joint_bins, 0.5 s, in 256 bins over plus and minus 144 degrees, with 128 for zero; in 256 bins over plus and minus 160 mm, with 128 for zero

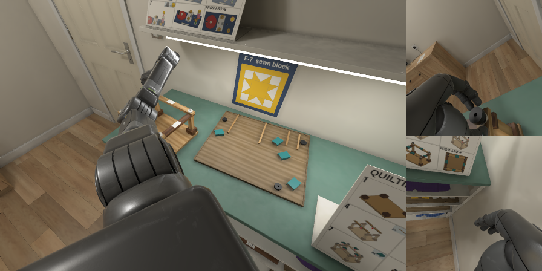R joints 119 101 -112 137 -105 83 -133, 277 -375 204, -25 4 -97, 95 -16 -26, 96, tips 15 -12 123, 21 106 124, 4 106 125, -13 107 122, -28 104 102. L joints 5 66 34 56 2 -96 76, 156 862 172, -9 11 -99, 65 -75 -14, 32, tips 16 -23 124, 24 -69 125, 7 -70 125, -10 -41 59, -22 -40 54. Torso joints 365. Base. Head 62 46. Camera 29 73 618, 32 61 -72, 88 -47 0

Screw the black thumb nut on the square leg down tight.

128 128 128 128 128 128 128 255 128 128 128 128 128 128 128 128 128 128 128 128 128 128 128 144 131 110 116 129 126 137 84 128 128 128 127 127 129 128 128 128 128 128 131 127 128 131 128 128 128 128 128 128
